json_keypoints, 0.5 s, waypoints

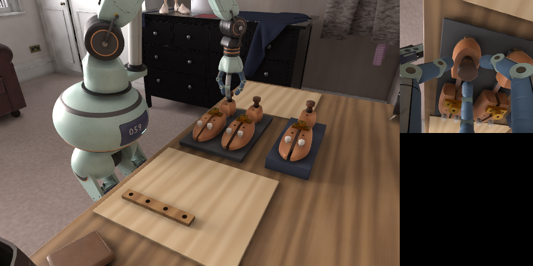R 281 318 107, 0 0 -100, 96 -28 0, 43, tips 0 -29 146, 27 14 146, -24 16 146. Base. Camera 701 -684 538, -42 76 -49, 88 48 0
{"arm": {"points": [280.6, 318.1, 227.1, 250.0, 326.6, 107.0, 311.0, 308.9, 107.1], "thumb": [0.0, -29.2, 146.5], "index": [27.3, 13.8, 146.1], "middle": [-24.5, 16.2, 146.4]}, "base": [0.0, 0.0, 0.000]}

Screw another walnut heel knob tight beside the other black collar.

{"arm": {"points": [279.8, 317.7, 287.2, 249.1, 326.2, 167.2, 310.4, 308.5, 167.2], "thumb": [0.0, -29.9, 146.1], "index": [27.0, 14.7, 146.4], "middle": [-25.0, 16.0, 146.5]}, "base": [0.0, 1.0, 0.000]}
